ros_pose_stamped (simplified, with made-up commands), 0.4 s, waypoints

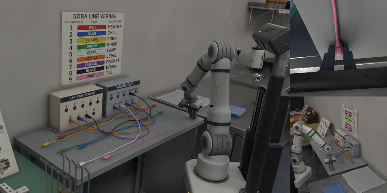R 94 -436 16, -26 -31 -91, 76 -65 1, 15. Base. Camera 436 1271 681, -3 -95 -32, -100 0 9
pose: {position: {x: 0.0940, y: -0.4361, z: 0.0156}, orientation: {x: 0.889, y: 0.407, z: -0.188, w: 0.089}}
gripper: {position: 0.0151}
base: {forward: 0.0000, left: 0.0000, turn_left: 0.000}

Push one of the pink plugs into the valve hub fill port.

pose: {position: {x: 0.0956, y: -0.4355, z: 0.0220}, orientation: {x: 0.885, y: 0.417, z: -0.187, w: 0.091}}
gripper: {position: 0.0000}
base: {forward: 0.0000, left: -0.0001, turn_left: 0.001}
